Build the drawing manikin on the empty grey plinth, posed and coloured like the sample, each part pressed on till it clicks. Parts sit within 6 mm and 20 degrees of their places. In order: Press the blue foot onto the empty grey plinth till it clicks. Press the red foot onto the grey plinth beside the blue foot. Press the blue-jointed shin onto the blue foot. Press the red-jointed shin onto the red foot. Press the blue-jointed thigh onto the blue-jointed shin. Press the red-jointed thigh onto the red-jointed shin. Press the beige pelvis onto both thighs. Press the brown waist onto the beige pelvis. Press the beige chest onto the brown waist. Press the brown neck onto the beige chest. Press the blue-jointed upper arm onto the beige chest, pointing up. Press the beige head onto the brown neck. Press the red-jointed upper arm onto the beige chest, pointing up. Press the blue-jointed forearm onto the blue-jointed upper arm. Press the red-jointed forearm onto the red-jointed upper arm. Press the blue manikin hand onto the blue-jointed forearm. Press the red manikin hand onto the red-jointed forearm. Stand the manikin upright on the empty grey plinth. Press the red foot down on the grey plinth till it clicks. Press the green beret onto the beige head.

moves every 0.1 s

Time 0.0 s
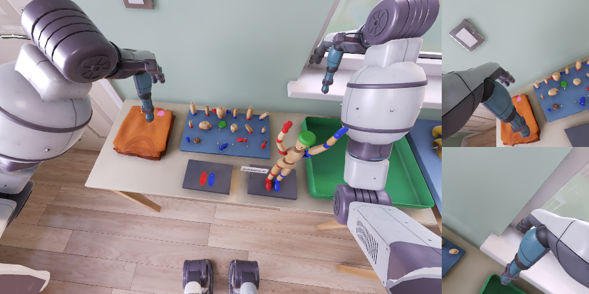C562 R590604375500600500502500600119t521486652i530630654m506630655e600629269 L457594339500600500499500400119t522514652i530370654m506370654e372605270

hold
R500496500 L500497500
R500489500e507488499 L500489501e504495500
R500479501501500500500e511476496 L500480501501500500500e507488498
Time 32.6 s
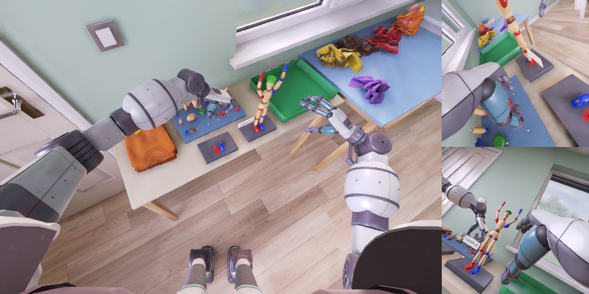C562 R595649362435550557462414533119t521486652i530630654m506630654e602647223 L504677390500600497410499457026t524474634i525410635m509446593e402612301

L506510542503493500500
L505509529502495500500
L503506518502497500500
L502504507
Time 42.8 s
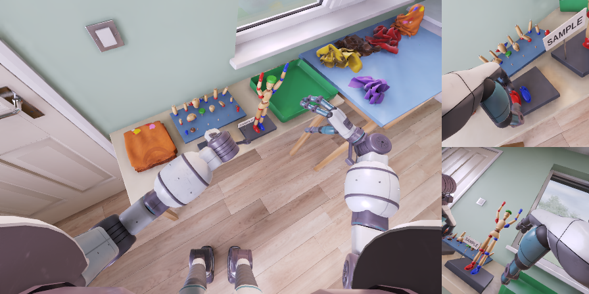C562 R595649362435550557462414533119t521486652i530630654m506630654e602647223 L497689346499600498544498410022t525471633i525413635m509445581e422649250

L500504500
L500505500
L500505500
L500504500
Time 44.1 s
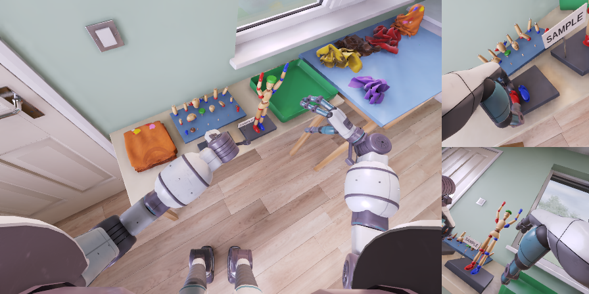C562 R595649362435550557462414533119t521486652i530630654m506630654e602647223 L497691346499600498544499410022t525471633i525413635m509445581e422649249

hold
Lt500501500i500499500
Lt500502500i500498500
Lt500503500i499497500
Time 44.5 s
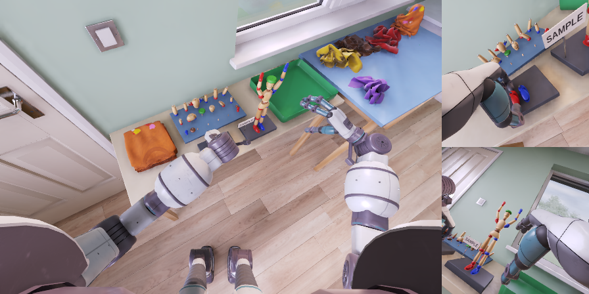C562 R595649362435550557462414533119t521486652i530630654m506630654e602647223 L497691346499600498544499410024t525473633i525412635m509445581e422649249

Li499496500
hold
L500498500
L500495500
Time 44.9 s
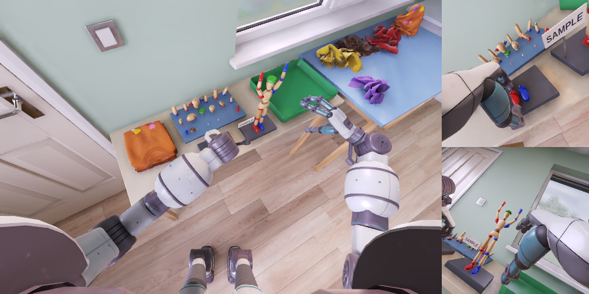C562 R595649362435550557462414533119t521486652i530630654m506630654e602647223 L498691346499600498544499410028t525475633i525409635m509445581e422649249

L500489500m500501503
L500484499i500501500m500501507
L502485495m500501509
L504490490m500500507
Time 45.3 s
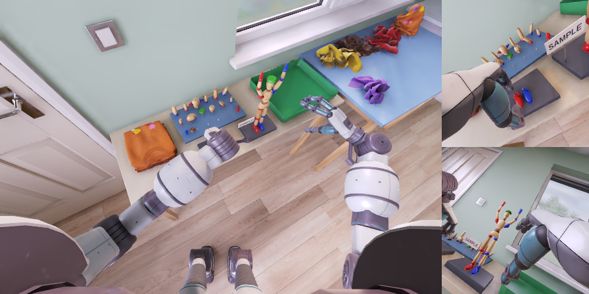C562 R595649362435550557462414533119t521486652i530630654m506630654e602647223 L497686346499600498544499410027t525475633i525409635m509446586e422649250

L505497488t499500500m500500505
L505500489
hold
L501500498
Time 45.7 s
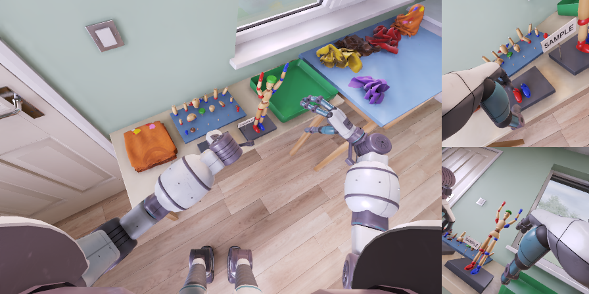C562 R595649362435550557462414533119t521486652i530630654m506630654e602647223 L499684341499600498544499410027t524475633i525409635m509446592e423650247

L500500500
hold
hold
L500501500
L500504500
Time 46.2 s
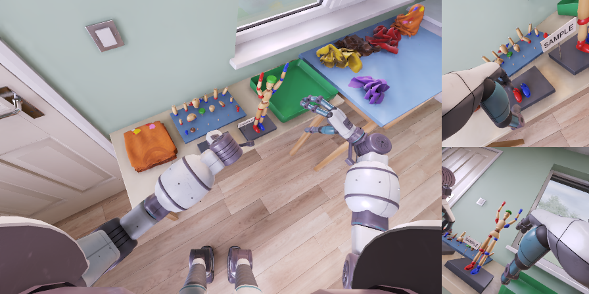C562 R595649362435550557462414533119t521486652i530630654m506630654e602647223 L499685341499600498544498410027t524475633i525409635m509446592e423650247

L500505500
L500506500e498499501
L500505500
L500507500
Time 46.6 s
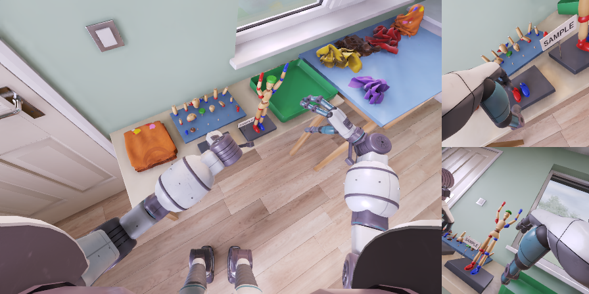C562 R595649363435550557462414533119t521486652i530630654m506630654e602647224 L500686342499600498544499410027t524475633i525410634m509446592e422650248

L500508499
L500509499i499498502
L500511499i499498503
L501512499i499497504
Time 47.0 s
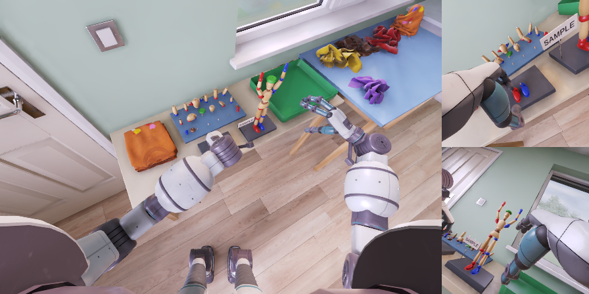C562 R595649363435550557462414533119t521486652i530630654m506630654e602647224 L499687342499600500544501410026t524475633i525411632m509446592e422650248

R500501501 L500500500499500500500
L501500499i499496505
hold
hold
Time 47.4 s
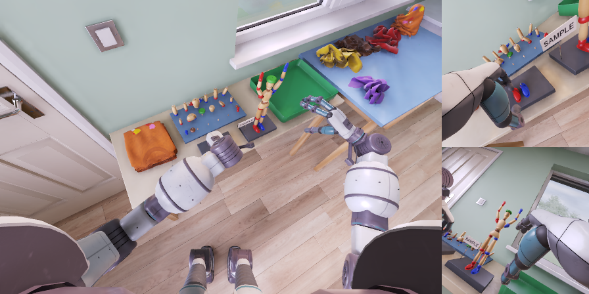C562 R595649362435550557462414533119t521486652i530630654m506630654e602647223 L499686341499600500544501410027t524475633i525410636m509446592e422650247

Li499496502
hold
L500502500498501500500
L500496500
L500491500
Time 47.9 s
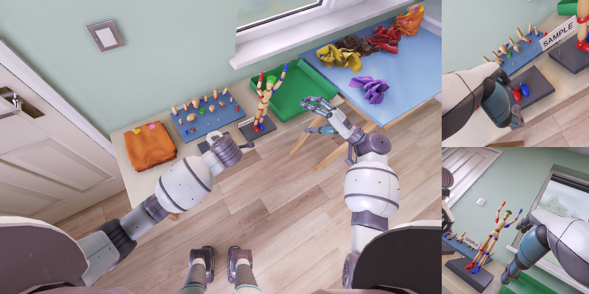C562 R595649362435550557462414533119t521486652i530630654m506630654e602647223 L500685341498600499544500410028t524475633i524407637m509446592e423650247

L500491500i500499500
L500496500499500499500i500502498
hold
Li500502499
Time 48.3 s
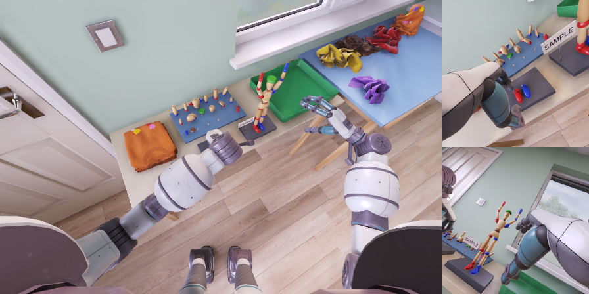C562 R595649363435550557462414533119t521486652i530630654m506630654e602647223 L500683341499600498544499410028t524475633i524407636m509446592e423650248

L500499500i500501499
L500495500
L500491500
L500489499
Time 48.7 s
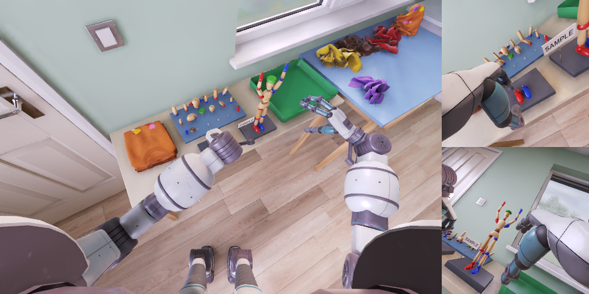C562 R595649363435550557462414533119t521486652i530630654m506630654e602647223 L500681341499600498544499410027t524475633i525409635m509446592e423650248

L500490499
L500494500
hold
hold
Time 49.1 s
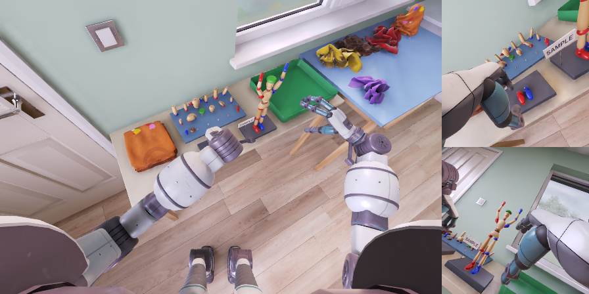C562 R595649362435550557462414533119t521486652i530630654m506630654e602647223 L500678341499600498544498410027t524475633i525409635m509446592e423650248

hold
Lt501501502i500498503m500500502
Lt501507511i500489513m499498517
Lt500521519i504476519m498482542
Lt501532516i504469513m499446555
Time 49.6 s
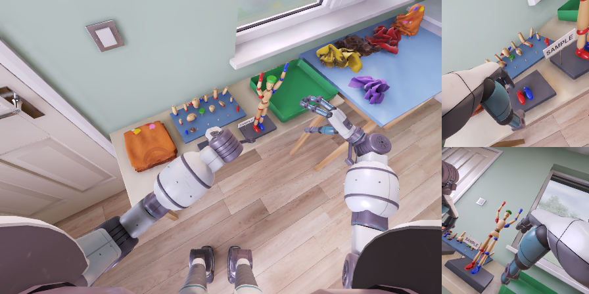C562 R595649363435550557462414533119t521486652i530630654m506630654e602647223 L500678341499600498544498410045t525484646i525394650m507443615e423650249

Lt499528506i507477504m501431540
Lt497515500i506490500m502453516
Lt497507498i505496499m502473501
Li502499500
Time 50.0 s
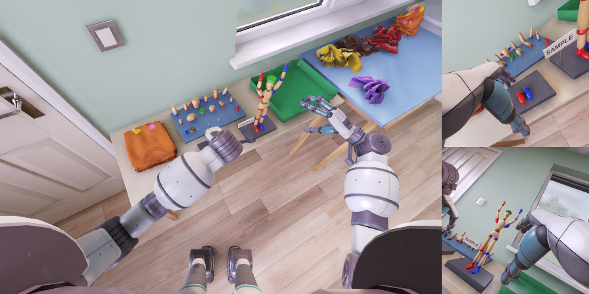C562 R595649362435550557462414533119t521486652i530630654m506630654e602647223 L500678341499600498544498410119t522512652i533372654m509373655e423650249

hold
hold
hold
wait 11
L499498505t500492502i500502501m500503501e498498507
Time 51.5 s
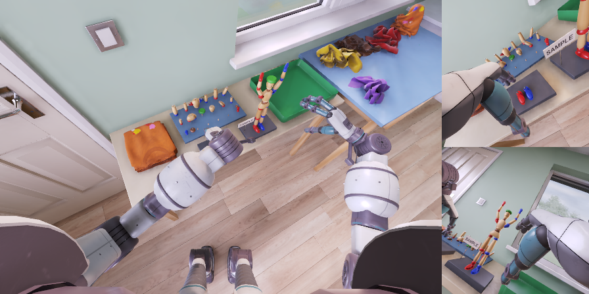C562 R595649362435550557462414533119t521486652i530630654m506630654e602647223 L500678341499600498544498410119t522514652i534370654m509370654e423650249

L497496513500501500500t500489502i500505501m500506501
L494494527500503500500t500487501i500508500m500509500
L492493539500505500500t500488500i500509500m500510500
L490492548500506500500t500490500i500509500m500510500e495488531
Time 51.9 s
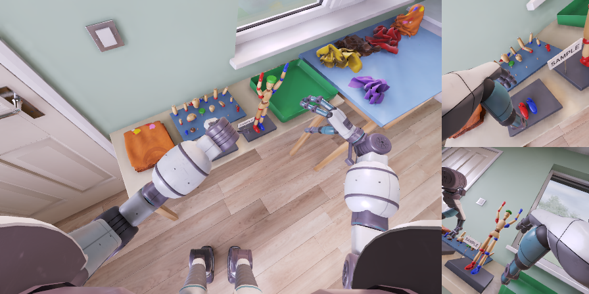C562 R595649362435550557462414533119t521486652i530630654m506630654e602647223 L497676353499600498539498408096t522497653i533381655m509381655e423648256

L489491552501507500500t499490500i500509500m500510500e494486534
L489489555501507499500t500490500i500510500m500511500e494485535
L489490555501507499500t500489500i500511500m500511500e496485534
L489488555501507499500t500490500i500511500m500511500e497484533
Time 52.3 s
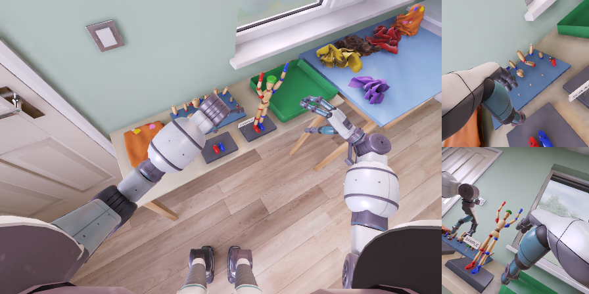C562 R595650362435550557462414533119t521486652i530630654m506630654e602647223 L494673373499600498531498405073t522486653i533393655m509393655e421642270

L489489555501507499500t500491500i500511500m500510500e498483532
L488491555501507499500t500492500i500510500m500510500e498483532
L487493555502507499500t500492500i500510500m500511500e499482531
L486495555502507499500t500492500i500511500m500511500e500481530
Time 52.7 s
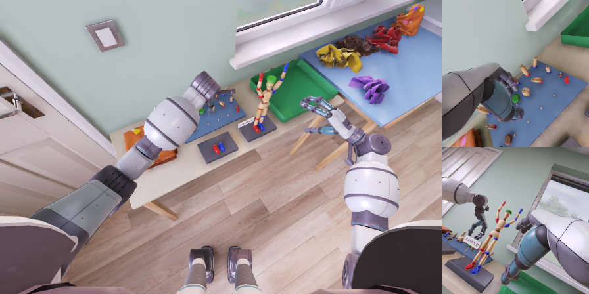C562 R595650362435550557462414533119t521486652i530630654m506630654e602647223 L488669398499600498521499402045t521474653i533409655m509409655e421635284

L486496555502506499500t500491500i500511500m500511500e501480529
L486499550501506499500t500491500i500505500m500506500
L488503544501505499500t500497500i500505500m500506500
L491503532502504499500t500501500i500501500m500501500
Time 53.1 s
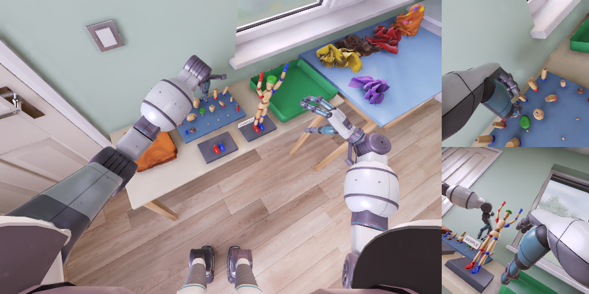C562 R595650363435550557462414533119t521486652i530630654m506630654e602647223 L484669416500600498514498401028t522466654i533417655m509417655e422627295

L494504520t500497499i500504499m500503499
L497503508501501500500t500499500i500502500
Lt500498500i500501500
L500500500t500496499i500502499m500503499
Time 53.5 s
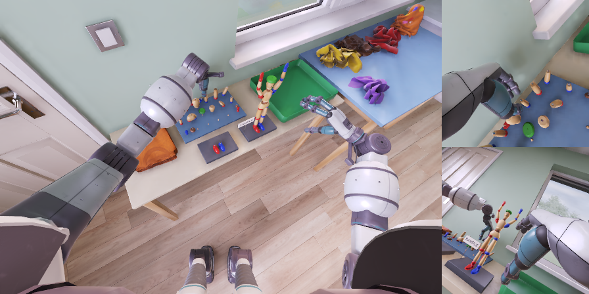C562 R595649363435550557462414533119t521486652i530630654m506630654e602647223 L482669421500600499512499401025t522465653i533419655m509420654e423625298

Lt500499500i500501500m500499500
hold
Lm500499501
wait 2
L503503500
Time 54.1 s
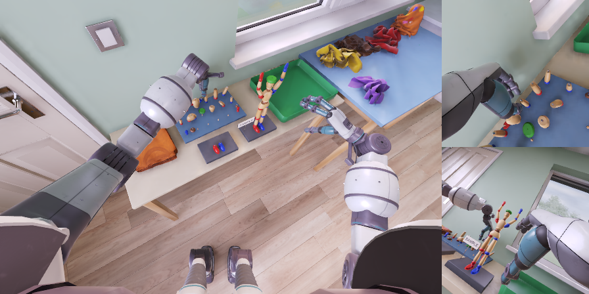C562 R595649363435550557462414533119t521486652i530630654m506630654e602647223 L482670421500600500512500401024t521464653i533420655m509420655e423625298

L505507500
L506515500
L504521500
L502523500
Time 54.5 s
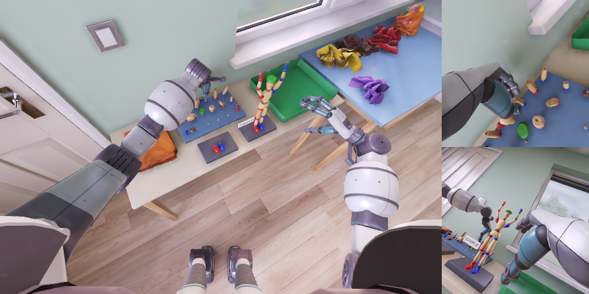C562 R595650363435550557462414533119t521486652i530630654m506630654e602647223 L484675421500600499511499401024t521464653i533420655m509420655e426626297

L500520500
L500514500
L500511500
L500507500
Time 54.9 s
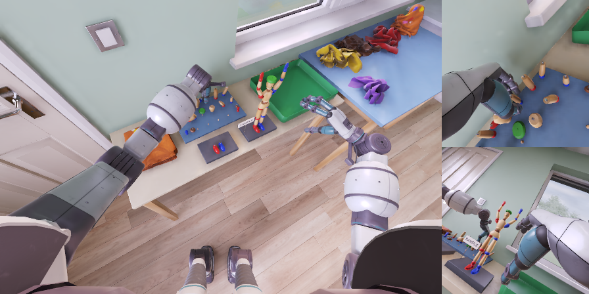C562 R595649363435550557462414533119t521486652i530630654m506630654e602647223 L484682421500600499512499401024t521464653i533420655m509420655e427627296

L500504500
L500502500
hold
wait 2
Lt500498500i500502500m500502500
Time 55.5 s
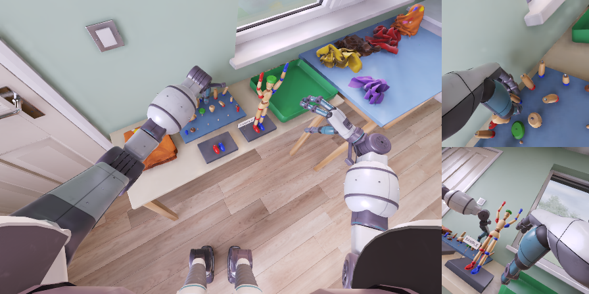C562 R595650363435550557462414533119t521486652i530630654m506630654e602647223 L484683421500600500512500401024t521464653i533420655m509420655e427628296

Lt500495500i500505500m500505500
Lt500495500i500505500m500505500
Lt500495500i500505500m500505500
Lt500495500i500505500m500505500
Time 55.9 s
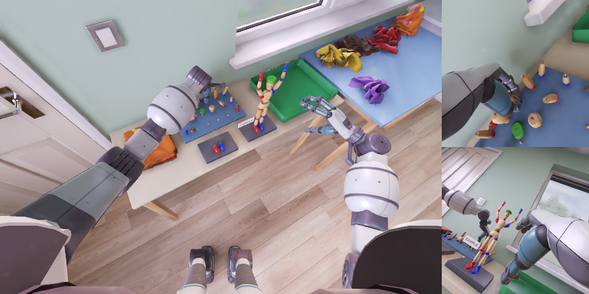C562 R595650363435550557462414533119t521486652i530630654m506630654e602647223 L484683421500600500512500401012t522458653i533426655m509426655e427628296

Lt500496499i500502499m500502499
Lt501486495i499507497m500507496
Lt502476491i498511496m499511495
Lt503476491i498512496m499511495
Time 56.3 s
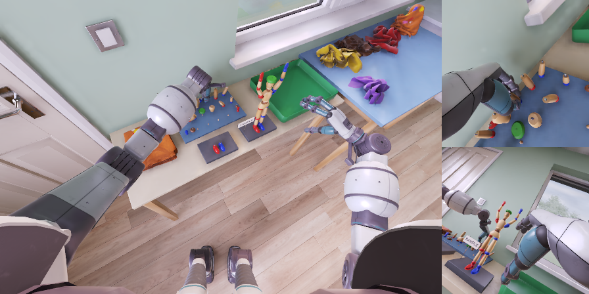C562 R595650363435550557462414533119t521486652i530630654m506630654e602647223 L484683421500600500512500401004t522453652i534428654m508430653e427628296

Lt503474489i497515494m499512494
Lt502477490i497515494m500510495
Lt502478491
L501499499t502480492i497515495
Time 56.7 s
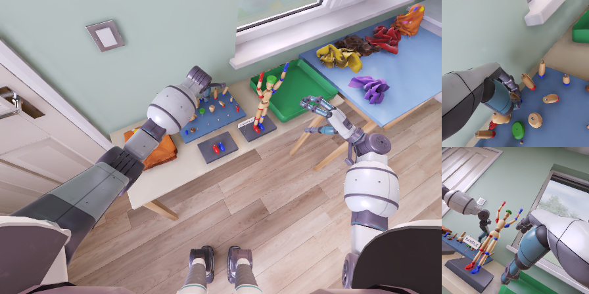C562 R595650363435550557462414533119t521486652i530630654m506630654e602647223 L484683421500600500512500401004t522453652i534428654m509430653e427628296

L501494499t501481493i497514495m499509496e496498502
L501488499t501482493i497513495
L501477497t501484495i498512496m500508497
L501471493t501485495m500507497
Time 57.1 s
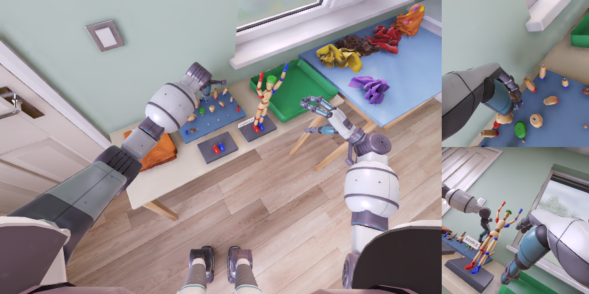C562 R595649362435550557462414533119t521486652i530630654m506630654e602647223 L484676420500600500512500401004t522453652i534428655m509430654e426627296

L503471483500501500500t501485495m500506497
L507479471t500487496i498509497m500505498
L511489457t500489496m500504498e486512479
L513496448t500490496i498508497e486515473
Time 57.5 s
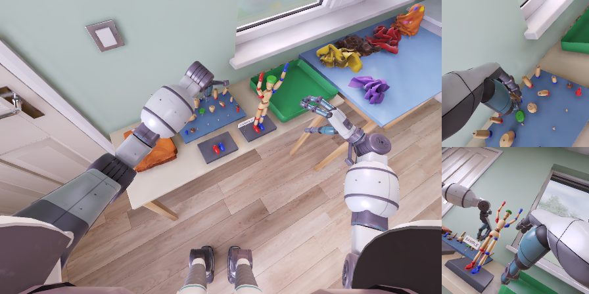C562 R595649362435550557462414533119t521486652i530630654m506630654e602647223 L487669407500600501511501401004t522454652i534428655m509430654e421629291

L513501444499501500500t500491497m500503498e487516469
L514503443m500503499e489516468
L513504443t501487496i498509497m500504498
L514506442t501485495m500505498
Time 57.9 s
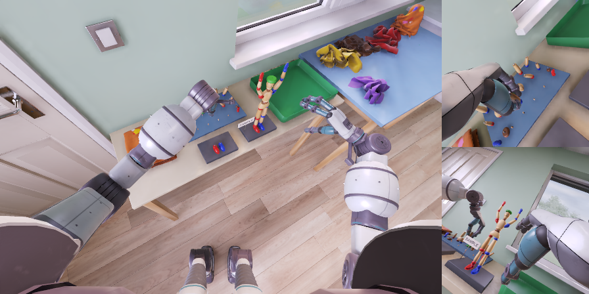C562 R595650363435550557462414533119t521486652i530630654m506630654e602647223 L493670384500600501510501400005t522454652i534429654m509430654e416636278

L514505443499501500500i497510497
L514505444e494512470
L514504447499501501500t501486496e495510473
L513505453e497508476
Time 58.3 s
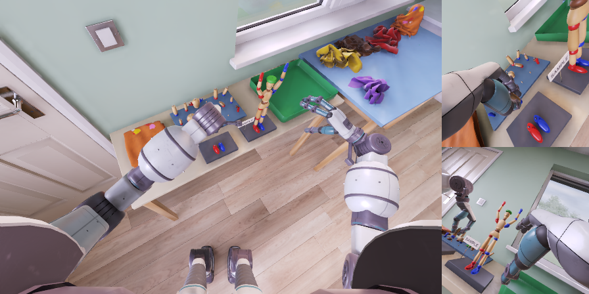C562 R595649363435550557462414533119t521486652i530630654m506630654e602647223 L498671362500600501508501400005t522454652i534428655m509430654e413641265

L510504466t501488496i498508496m500504498
L507505478t501490497i499508497
L503503490t501492497i499507497m500503499
Li498508497
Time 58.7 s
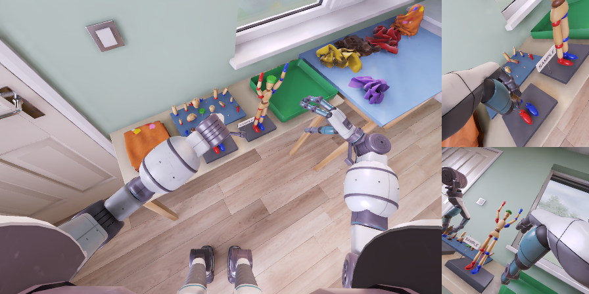C562 R595650363435550557462414533119t521486652i530630654m506630654e602647223 L500672354500600500508500400005t522454652i534428654m509430654e413644259

L500500500t500491497
Lt501488496i498509497m500504498
Lt501486496i498510497m500505498
Lt501485495
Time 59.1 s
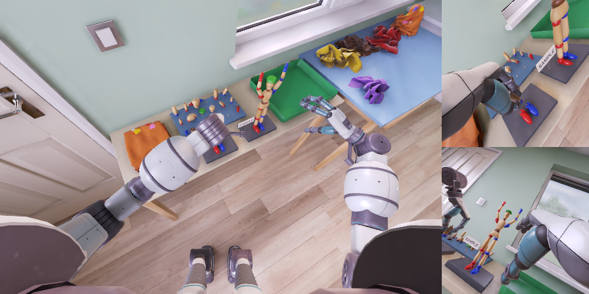C562 R595650363435550557462414533119t521486652i530630654m506630654e602647223 L500672354500600500508500400005t522454652i534428654m509430654e413644259

Li498510496
Lt501487496i498509497m500504498
Lt501490497i498508497
L502501499m500503499
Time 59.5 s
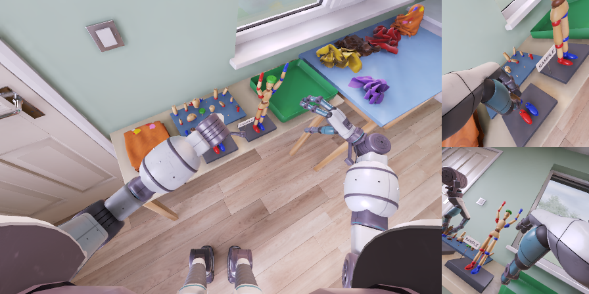C562 R595650363435550557462414533119t521486652i530630654m506630654e602647223 L500672354500600500508500400005t522454652i534428654m509430654e413644259

L503501498t501491497
L504502497501500500500
L504502497
L505502496502500500500m500502499
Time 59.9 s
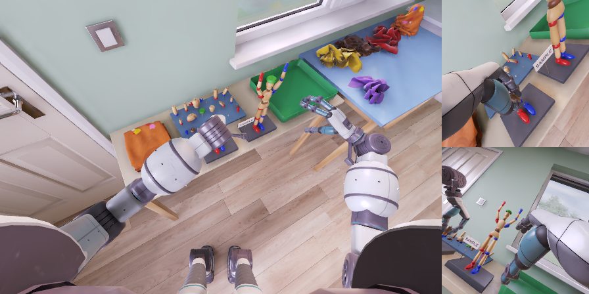C562 R595650363435550557462414533119t521486652i530630654m506630654e602647223 L502673353500600501508501400005t522455652i534429654m509430654e414644259

L504502497
L504504497502500500500
L503504498
L502504498
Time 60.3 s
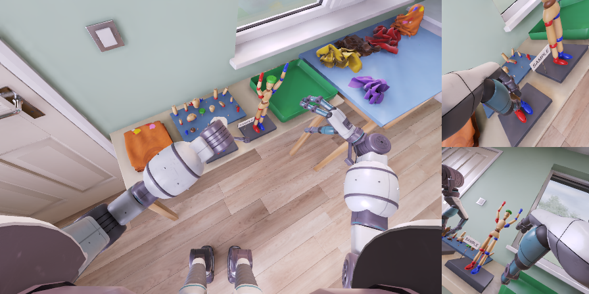C562 R595650363435550557462414533119t521486652i530630654m506630654e602647223 L504675352500600503508503400005t522455652i534429654m509430654e414645257

L500503500t501490497m500503499
L500503500
L500503500
L500503500
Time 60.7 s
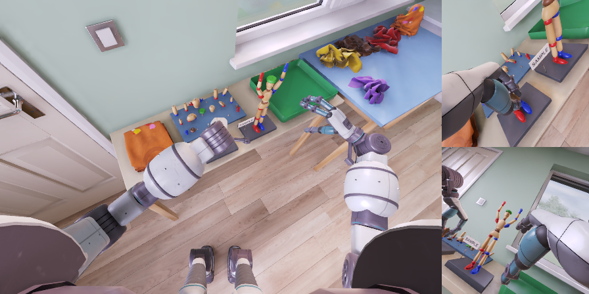C562 R595650363435550557462414533119t521486652i530630654m506630654e602647223 L504676352500600503508503400005t522455652i534429654m509430654e414645257

L500503500
L500504500
L500505500
L500506500
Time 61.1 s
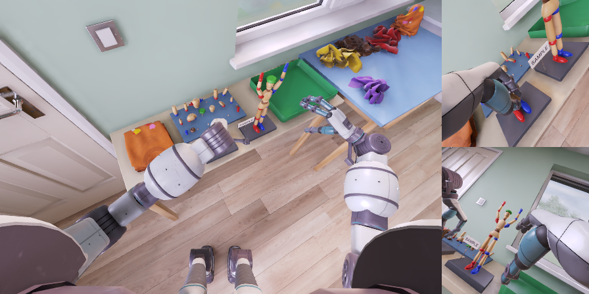C562 R595650363435550557462414533119t521486652i530630654m506630654e602647223 L504677352499600503508503400005t522455652i534429654m509430654e414645256

L500505500
hold
hold
L500500500
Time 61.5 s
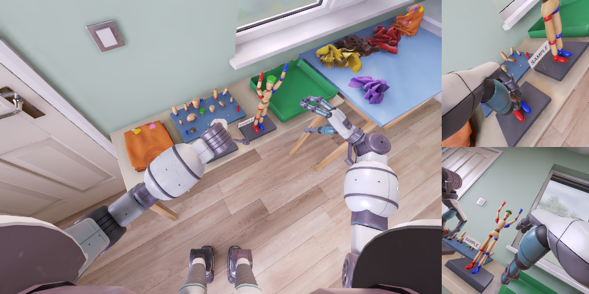C562 R595650363435550557462414533119t521486652i530630654m506630654e602647224 L503678352500600503508503400005t522455652i534429654m509430654e414645256

hold
hold
hold
hold
hold
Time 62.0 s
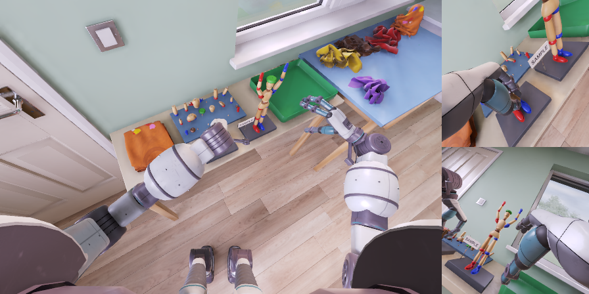C562 R595650363435550557462414533119t521486652i530630654m506630654e602647223 L503678352500600503508503400005t522455652i534429654m509430654e414645256

Lt502484495i497511496m500505498
Lt503481493i497513495m499507497
L500501500t503481493
L500503500t503481493
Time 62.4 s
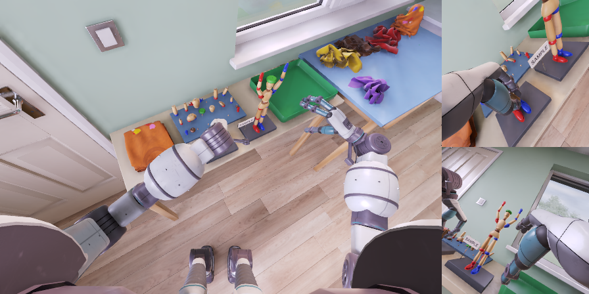C562 R595650363435550557462414533119t521486652i530630654m506630654e602647223 L503678352500600503508503400004t522454652i534429654m508431654e414645256

L500505500
L500507500
L500508500
L500510500
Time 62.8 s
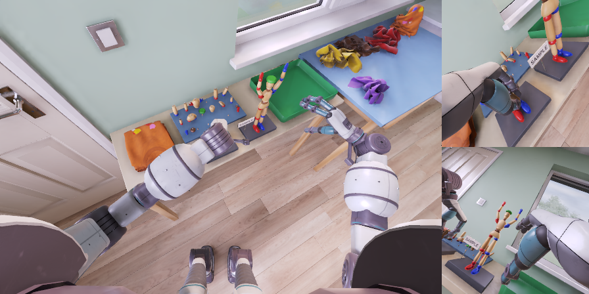C562 R595650363435550557462414533119t521486652i530630654m506630654e602647224 L504678352500600504508504400004t522454652i534429654m508431653e415645256

L500511500
L500512499t502480493i498510496m500508496
hold
L500509500
